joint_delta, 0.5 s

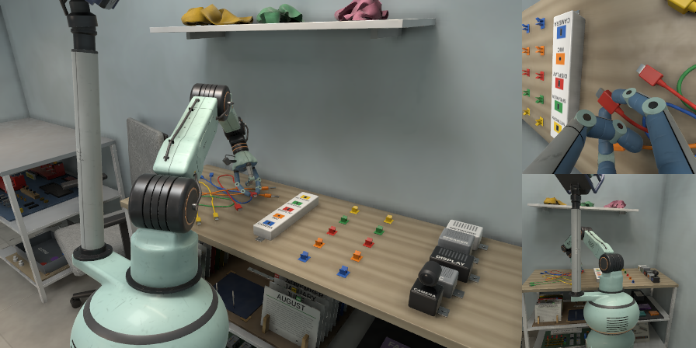R joints -28 53 63 -24 91 -25, 469 170 62, -30 -55 -78, 38 68 -62, 25, tips 0 29 102, 16 4 147, -16 3 149. Torso joints 228. Base. Camera -478 -604 622, 73 57 -37, 60 -80 -3

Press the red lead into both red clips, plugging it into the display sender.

R548351739374356388485t500499499i484498494m516499493 B500500500
